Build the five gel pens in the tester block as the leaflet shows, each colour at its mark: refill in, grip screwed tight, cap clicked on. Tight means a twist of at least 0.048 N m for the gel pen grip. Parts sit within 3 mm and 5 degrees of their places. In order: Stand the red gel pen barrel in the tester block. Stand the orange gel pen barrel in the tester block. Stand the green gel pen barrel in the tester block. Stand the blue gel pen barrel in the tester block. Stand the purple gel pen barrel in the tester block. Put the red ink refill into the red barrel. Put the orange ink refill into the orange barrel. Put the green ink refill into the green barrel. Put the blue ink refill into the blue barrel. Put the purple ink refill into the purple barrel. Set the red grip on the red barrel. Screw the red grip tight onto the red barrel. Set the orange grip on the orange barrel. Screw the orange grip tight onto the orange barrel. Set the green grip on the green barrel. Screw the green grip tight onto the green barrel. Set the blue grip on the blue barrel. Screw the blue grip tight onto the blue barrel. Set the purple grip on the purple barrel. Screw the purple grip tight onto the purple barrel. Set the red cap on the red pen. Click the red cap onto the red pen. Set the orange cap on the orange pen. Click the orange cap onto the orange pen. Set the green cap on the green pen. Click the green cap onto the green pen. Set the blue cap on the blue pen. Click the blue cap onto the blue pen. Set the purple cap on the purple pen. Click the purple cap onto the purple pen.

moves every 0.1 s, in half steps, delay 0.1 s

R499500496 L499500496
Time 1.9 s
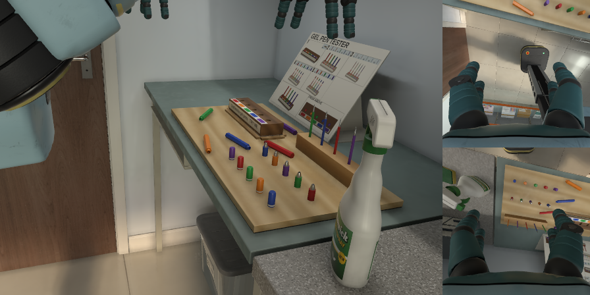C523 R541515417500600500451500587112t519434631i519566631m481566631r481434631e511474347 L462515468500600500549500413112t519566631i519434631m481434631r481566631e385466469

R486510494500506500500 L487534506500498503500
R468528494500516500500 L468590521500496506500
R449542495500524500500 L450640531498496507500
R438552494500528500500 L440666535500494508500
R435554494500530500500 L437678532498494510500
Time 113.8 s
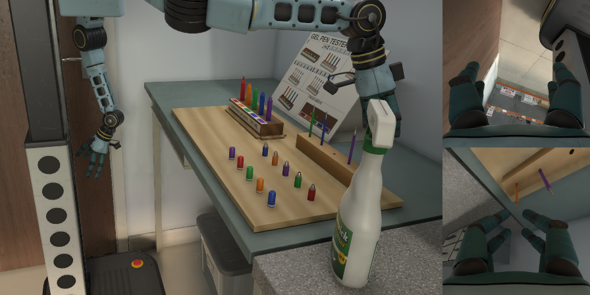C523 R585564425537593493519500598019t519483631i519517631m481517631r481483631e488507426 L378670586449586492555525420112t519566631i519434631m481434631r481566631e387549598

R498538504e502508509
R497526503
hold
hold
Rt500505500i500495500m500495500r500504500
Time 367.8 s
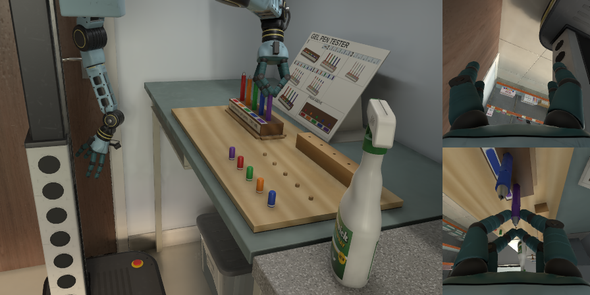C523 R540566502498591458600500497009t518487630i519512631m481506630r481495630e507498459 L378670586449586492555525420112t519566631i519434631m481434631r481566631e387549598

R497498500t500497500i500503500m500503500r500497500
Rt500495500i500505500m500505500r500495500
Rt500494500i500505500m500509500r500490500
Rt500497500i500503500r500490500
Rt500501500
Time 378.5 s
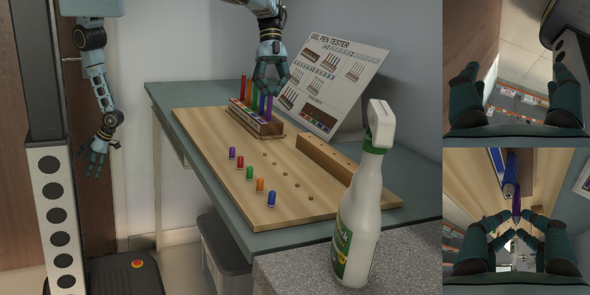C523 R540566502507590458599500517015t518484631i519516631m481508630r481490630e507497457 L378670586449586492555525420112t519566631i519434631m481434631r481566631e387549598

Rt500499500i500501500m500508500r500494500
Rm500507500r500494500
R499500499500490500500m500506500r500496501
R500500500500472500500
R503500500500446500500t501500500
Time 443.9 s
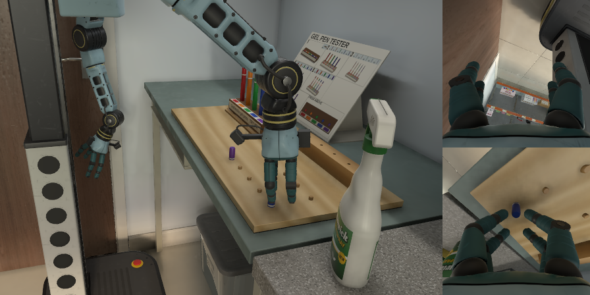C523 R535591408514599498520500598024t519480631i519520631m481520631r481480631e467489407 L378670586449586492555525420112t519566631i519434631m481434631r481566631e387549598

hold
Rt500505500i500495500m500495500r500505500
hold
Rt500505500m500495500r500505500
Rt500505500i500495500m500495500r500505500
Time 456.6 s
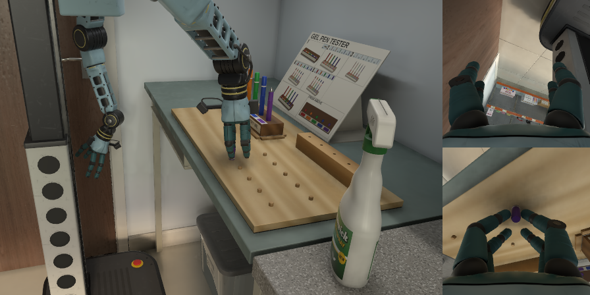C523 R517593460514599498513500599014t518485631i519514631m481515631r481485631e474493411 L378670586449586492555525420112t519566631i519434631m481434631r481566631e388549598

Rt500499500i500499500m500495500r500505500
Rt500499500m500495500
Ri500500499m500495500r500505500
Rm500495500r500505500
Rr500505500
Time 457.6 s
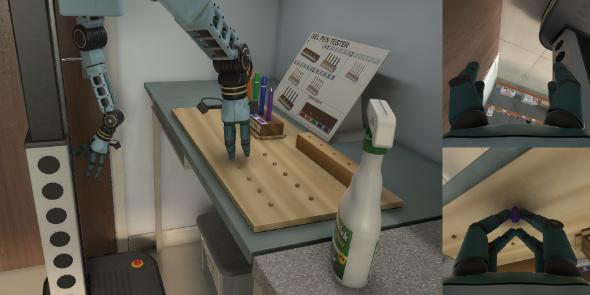C523 R517593460514599498513500599009t518486630i519511631m481505631r481493630e474493411 L378670586449586492555525420112t519566631i519434631m481434631r481566631e388549598

Ri500487494
hold
Rt500508497
hold
hold
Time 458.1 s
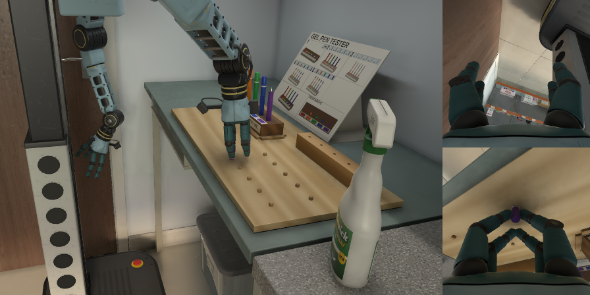C523 R517593460514599498513500599009t518487631i519511631m481505631r481493630e474493411 L378670586449586492555525420112t519566631i519434631m481434631r481566631e388549598

R499486501
R500472506500496500500
R516442529500486500500
R532418560500472500500
R552398593499458501500e545500526
R566390618499448501500e569500543
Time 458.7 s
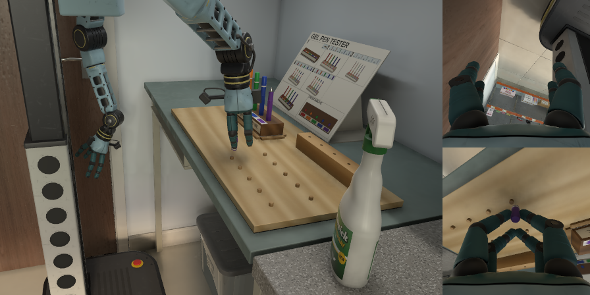C523 R519585464514599499506500600009t518487631i519511631m481505631r481493630e474492411 L377670586449586492555525420112t519566631i519434631m481434631r481566631e388549598

R575388634500444500500
R578390643500442500500
R579396647500442500500
R575406643501444499500
R562438619501454499500
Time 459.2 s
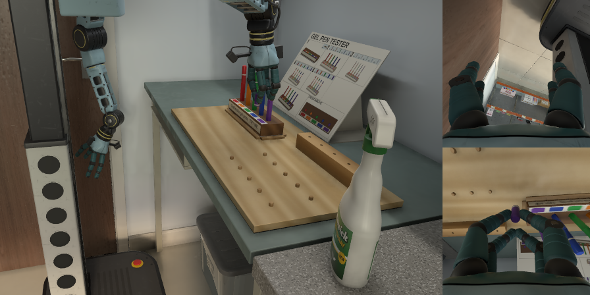C523 R534563490513599504469500595009t518487631i519511631m481505631r481493630e490492423 L378670586449586492555525420112t519566631i519434631m481434631r481566631e388549598

R545470589502466496500
R524492551500480497500
R510498523
hold
hold
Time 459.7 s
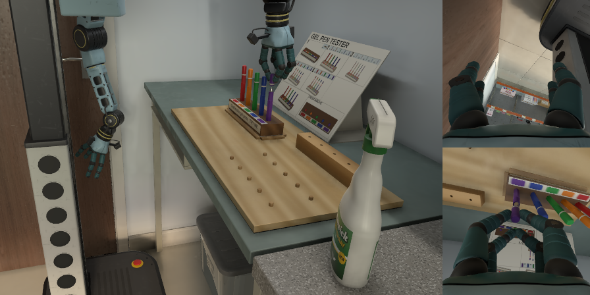C523 R543556507512599507448500585009t518487631i519511631m481505631r481493630e500493437 L378670586449586492555525420112t519566631i519434631m481434631r481566631e388549598

R500500500501500499500
hold
hold
R496508501500500497500
R494516500502500496500
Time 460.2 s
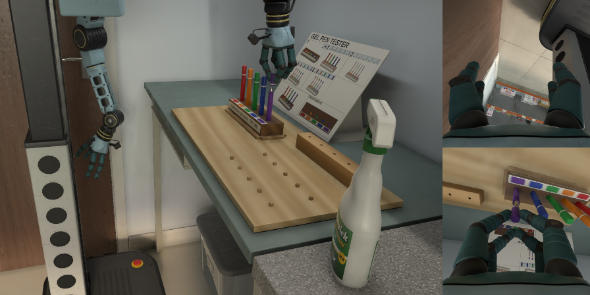C523 R544556508513599508448500585009t518487631i519511631m481505631r481493630e500493437 L378670586449586492555525420112t519566631i519434631m481434631r481566631e388549598

R494522500502500496500
R497522500t500506498i500490496m500491496r500509496
R497516500t500502500i500496499m500497499r500503499
Rt500499500i500501500m500501500r500499500
Rt500497500i500503500m500503500r500497500
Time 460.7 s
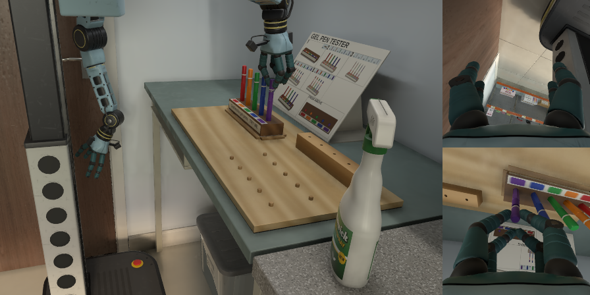C523 R543560508514599508448500585010t518486631i519512631m481505631r481493631e500494437 L378670586449586492555525420112t519566631i519434631m481434631r481566631e388549598

Rt500495500i500505500m500505500r500495500
Rt500493500i500506500m500511500r500491500
Rt500497500i500504500m500511500
Rt500501500m500508500r500494500
Rt500502500
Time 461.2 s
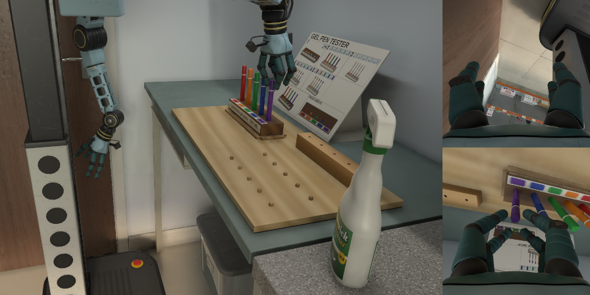C523 R543560508515599508448500585022t518480631i519518631m481516631r481484631e500494436 L378670586449586492555525420112t519566631i519434631m481434631r481566631e388549598

R497496500
R497490500
R499474501
R500462500t500505500i500495500m500495500r500504500
R499466499
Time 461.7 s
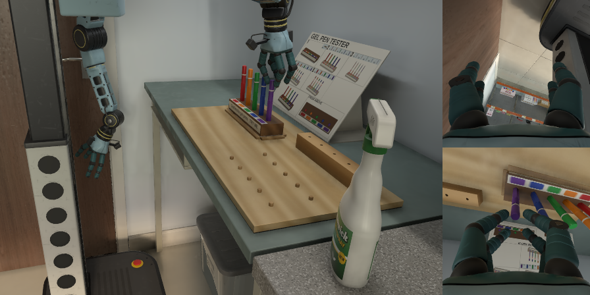C523 R544558508515599509448500585021t518481631i519518631m481518631r481482631e500494436 L378670586449586492555525420112t519566631i519434631m481434631r481566631e388549598

R499478499t500505500i500495500m500495500r500504500
Rt500505500i500495500m500495500r500504500
Rt500505500i500495500m500495500r500504500
Rt500505500i500495500m500495500r500504500
Rt500505500i500494500m500495500r500504500
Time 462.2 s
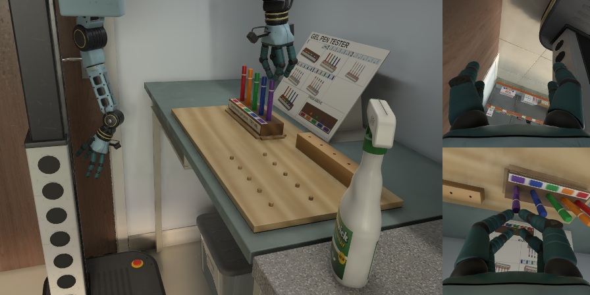C523 R544555508515599508448500585004t518490631i519511631m481511631r481488631e500493436 L378670586449586492555525420112t519566631i519434631m481434631r481566631e388549598

Rt500505500i500494500m500495500r500504501
R497498500m500496500r500504501
Rm500497500r500505500
Rt500504498i500494497m500495498r500504498
R497506500t500505498i500492497m500494497r500505497
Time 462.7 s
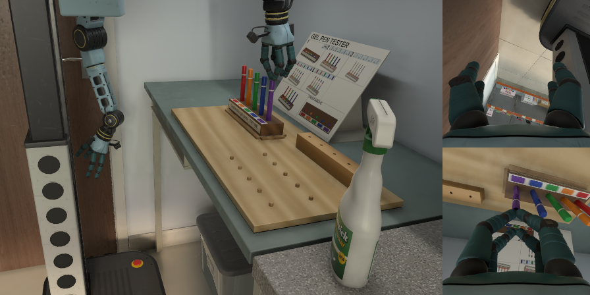C523 R544555508515599508448500585000t518494632i519507632m481506632r481493632e500493436 L378670586449586492555525420112t519566631i519434631m481434631r481566631e388549598

R497512500
R499518501t500516492i500476486m500478487r500521488
R500524500t500527483i500462471m500464473r500536474
R501532501t500532476i500456459m500459462r500542463
R503536500i500456460
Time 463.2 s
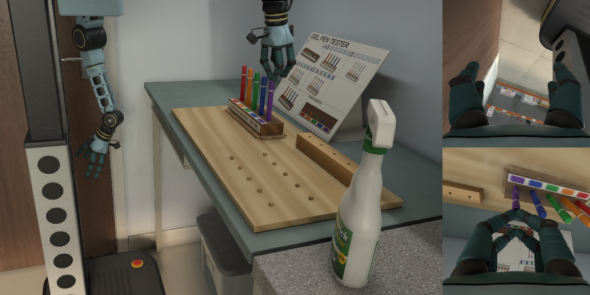C523 R544555508515599509448500585000t518494631i519506632m481504630r481494630e500493436 L377670586450586492555525420112t519566631i519434631m481434631r481566631e388549598

Rm500460463
R504536499r500540464
Rt500532477
hold
hold
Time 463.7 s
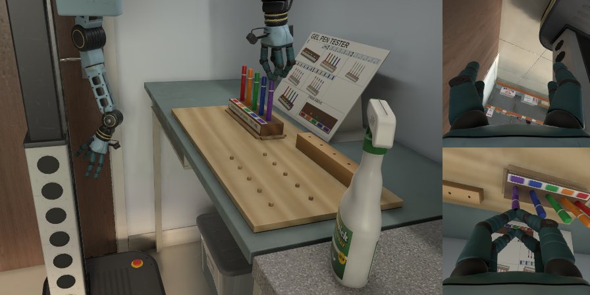C523 R543556508514599508447501585000t518494631i519506632m481503630r481494630e500493437 L377670586450586492555524420112t519566631i519434631m481434631r481566631e388549598

R502510496e497494494
R498486491
R490468477
R477454459t500532478i500457461m500461464r500540465
R462450443t500520487i500469476m500472478r500528479
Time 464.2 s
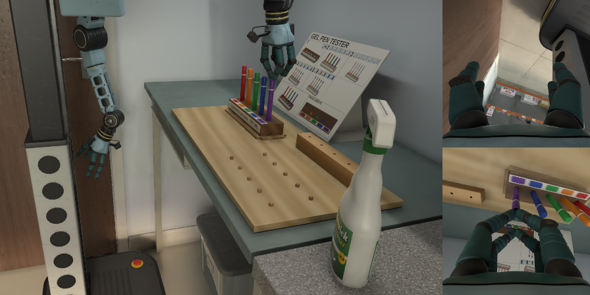C523 R543554507514599508448500585000t518494631i519506632m481503630r481494630e499492436 L378670586449586492555525420112t519566631i519434631m481434631r481566631e388549598

R454454431500500500500t500495497i500499495m500502496r500499496
R453464427499500501500t500477501i500525500m500526501r500476501
R457474426t500474502i500528501m500529502r500473502
R460478426t500479502r500477502
R458478427498500504500m500513500
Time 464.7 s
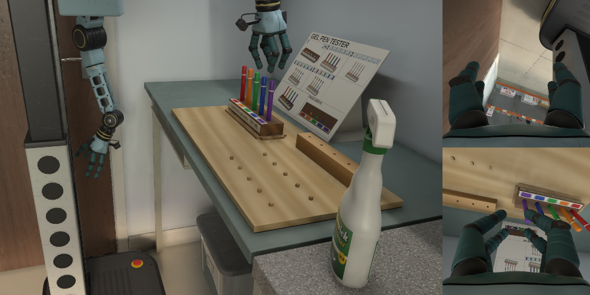C523 R535546493515599509448500585035t518473631i519525631m481525631r481475631e490488423 L377670586449586492555525420112t519566631i519434631m481434631r481566631e388549598

R456478424
R453480424
R453480424
R454482425
R457482428
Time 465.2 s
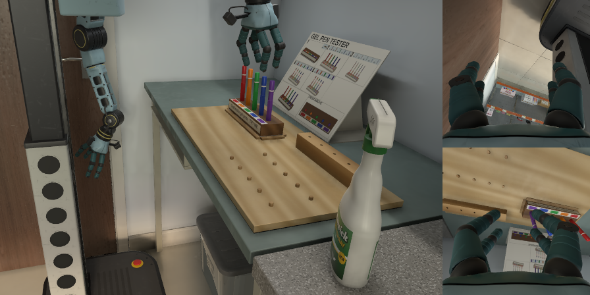C523 R527542477514599508448500585049t518467631i519532631m481533631r481467631e476485412 L377670586449586492555525420112t519566631i519434631m481434631r481566631e388549598

R462486434497500503500
R473490455
hold
hold
hold
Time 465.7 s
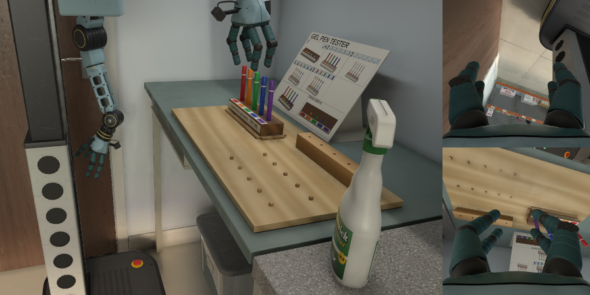C523 R521539467513599507447500585049t518467631i519532631m481533631r481467631e464483406 L377670586449586492555525420112t519566631i519434631m481434631r481566631e388549598

hold
hold
hold
hold
hold
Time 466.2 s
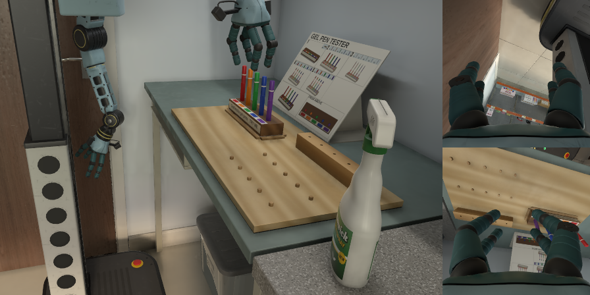C523 R521539467512599507448500585049t518467631i519532631m481533631r481467631e464483406 L378670586449586492555525420112t519566631i519434631m481434631r481566631e388549598

hold
hold
hold
hold
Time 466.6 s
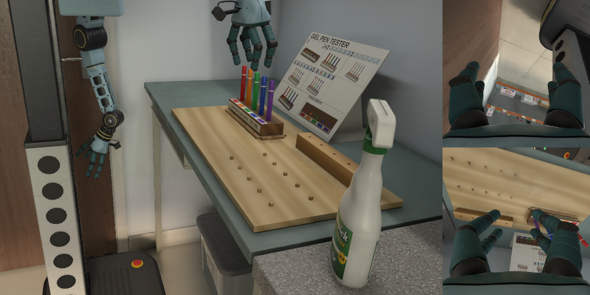C523 R521539467512599507448500585049t518467631i519532631m481533631r481467631e464483406 L378670586449586492555525420112t519566631i519434631m481434631r481566631e388549598

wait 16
R497498500
done
